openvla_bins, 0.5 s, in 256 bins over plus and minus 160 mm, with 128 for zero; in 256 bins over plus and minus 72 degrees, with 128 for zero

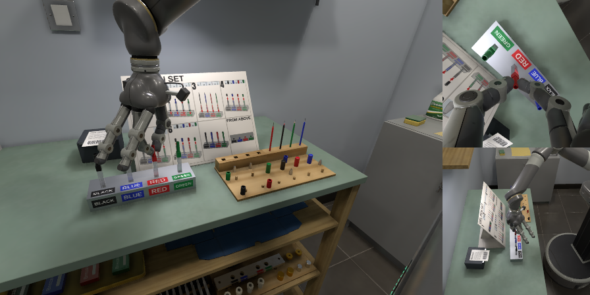R -173 -5 558, -5 91 41, -38 37 -85, 2, tips 0 -15 177, 30 125 157, 0 11 178, -30 125 157. Camera 389, 3 -89 -46

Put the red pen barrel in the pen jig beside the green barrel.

128 128 128 128 128 128 24 128 114 132 128 128 128 128 147 135 128 128 128
